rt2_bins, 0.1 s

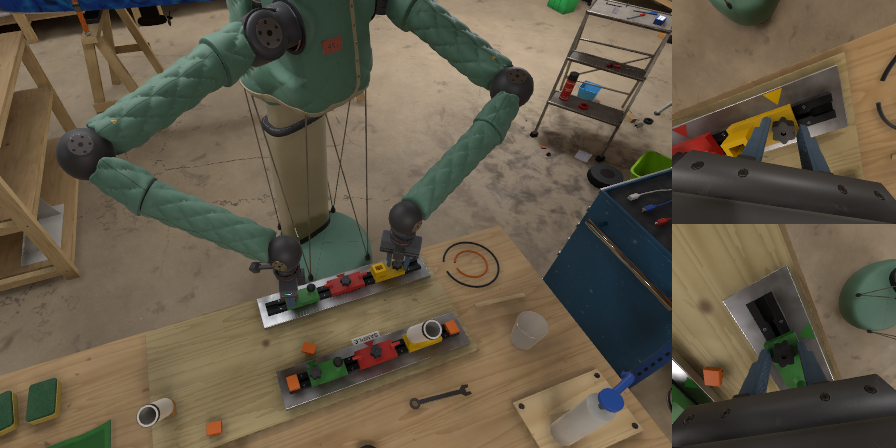R 523 -547 68, -1 0 -100, -81 58 0, 37. L 652 -242 68, 0 0 -100, 84 55 0, 38. Base. Camera 1075 -865 1124, -48 43 -76, 67 74 -1

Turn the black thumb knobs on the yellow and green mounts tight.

0 128 128 128 128 127 132 157 128 128 128 128 128 131 168 128 128 128
